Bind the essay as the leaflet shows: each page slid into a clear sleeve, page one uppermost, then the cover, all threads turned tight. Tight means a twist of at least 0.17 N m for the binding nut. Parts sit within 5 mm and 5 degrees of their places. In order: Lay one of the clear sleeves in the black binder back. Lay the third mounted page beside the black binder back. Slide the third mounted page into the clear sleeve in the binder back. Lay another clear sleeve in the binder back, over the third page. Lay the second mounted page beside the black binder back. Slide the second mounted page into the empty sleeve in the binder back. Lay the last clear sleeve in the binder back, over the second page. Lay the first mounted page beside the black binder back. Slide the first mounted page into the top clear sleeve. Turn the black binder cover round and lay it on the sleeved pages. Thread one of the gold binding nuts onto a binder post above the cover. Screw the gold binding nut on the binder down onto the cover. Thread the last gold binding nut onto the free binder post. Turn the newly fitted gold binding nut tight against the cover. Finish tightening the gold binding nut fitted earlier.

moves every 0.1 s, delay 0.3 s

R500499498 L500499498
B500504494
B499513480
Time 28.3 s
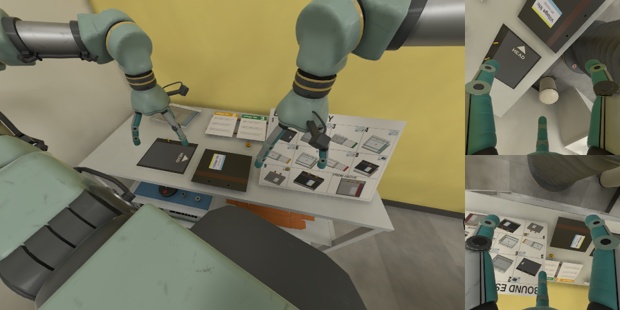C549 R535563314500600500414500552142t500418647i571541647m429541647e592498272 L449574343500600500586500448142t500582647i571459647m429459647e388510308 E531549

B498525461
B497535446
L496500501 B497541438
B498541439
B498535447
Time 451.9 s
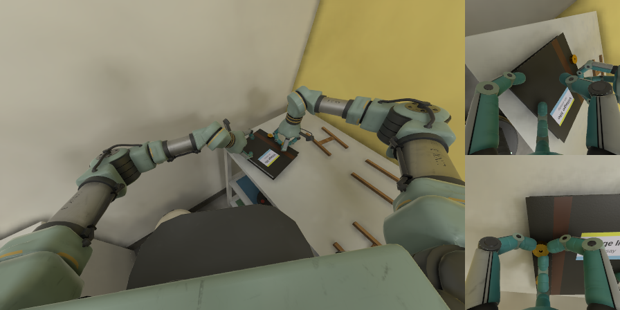C551 R562628372500600500402500479019t500481631i513509629m485510631e605553318 L518622367552571548552430548064t500540646i535480647m466480647e425581308 E492551

R500499501500517500500
hold
Rt500513491m510479487
hold
hold
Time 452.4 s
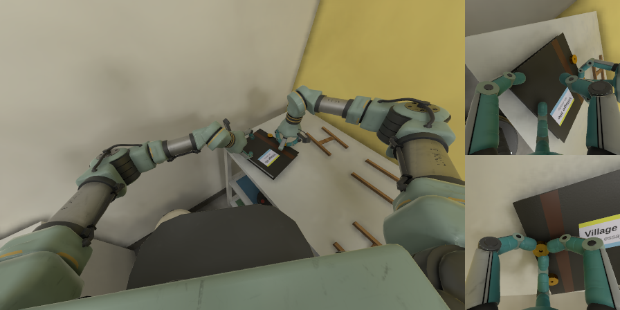C551 R562628372500600500400500504019t500481631i513509629m485510631e605553319 L518621367551571548552430548064t500540646i535480647m466480647e425581309 E492551

Rt500507496i490497494m506489494
Rt500501500i499500500m501500500
Rt500498500i501501500m499501500 Lm497491500
Rt500497500i502502500m497501500 Li500494500
R500499499500501500500t500496500i503502500m496502500
Rt500495500i505502500m494502500
Rt500496501i506503502m495502501 Lm497491501
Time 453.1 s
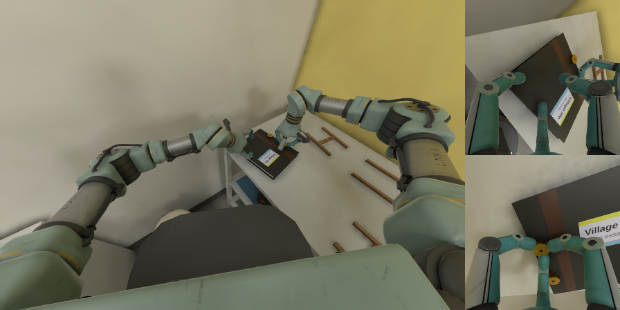C551 R562628372500600500400500506020t500480631i515509630m486511631e605553318 L518621367551571548552430548064t500540646i535480647m466480647e425581308 E492551

Rm496501501
Ri503501502
Li501494501
R499491499i501500501 L499498498
R499478499 L499485498
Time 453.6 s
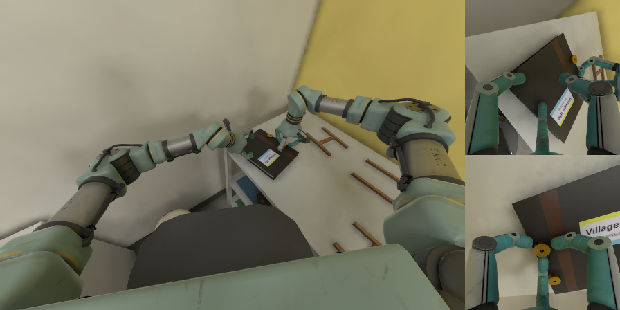C551 R562628372500600500400500507034t500474632i521512631m479513632e605553318 L518622367551571548552430548064t500540646i535480646m465480646e424581308 E492551

R501463495 L498468494
R505450488 L496451486i501498501
R512444477 L493443473i500504500m501505500
R519445464 L490445459i499505499m503508499e480466504
R524449456 L487449450e478466502
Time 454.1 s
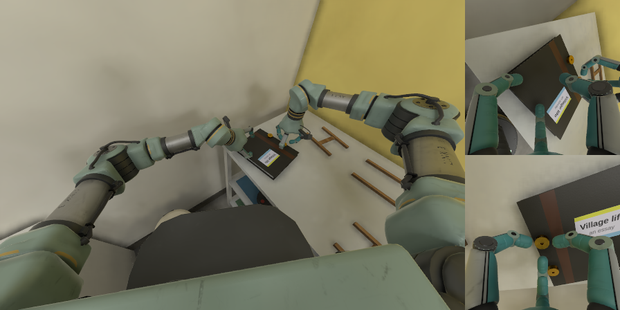C551 R562621371500600500400500506035t500474632i522513632m478513632e606550317 L518616365551572547552430549070t500540646i535475647m463472647e424578308 E492551

R526453452 L486453447
R524459456 L487459451i500501500
R520466463 L489467459
R514476474 L492477471
R507486485 L495487483
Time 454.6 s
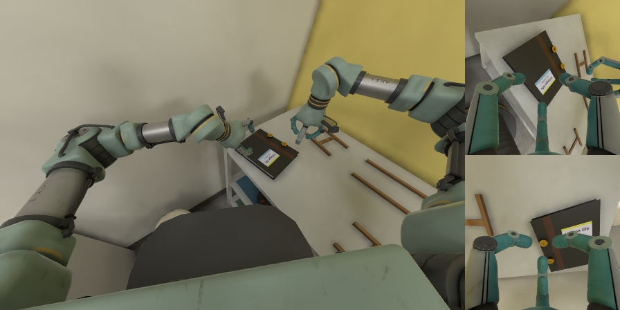C551 R570601357500600500400500507035t500474632i522513632m478513632e618539307 L514595349551571548552430549064t500540646i534479646m465479646e416565311 E492551

hold
hold
hold
hold
hold
